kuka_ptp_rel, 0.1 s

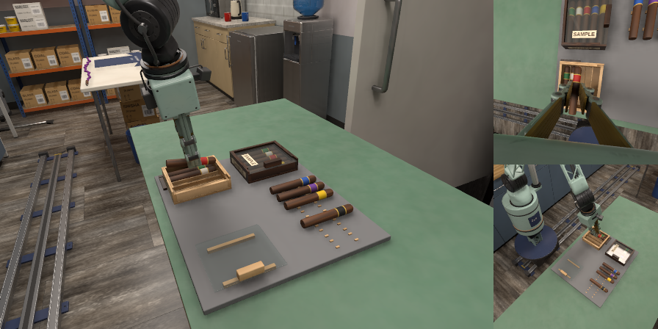R joints 1 29 118 32 28 -26, 728 74 898, 15 25 -96, -4 -97 -26, 19. Torso joints 22. Camera 586 -638 1261, 33 81 -49, 91 -40 -5

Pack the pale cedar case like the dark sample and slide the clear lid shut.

PTP_REL {A1 0.02, A2 0.30, A3 0.02, A4 0.33, A5 -0.27, A6 -0.39}
GRIP(15.2)
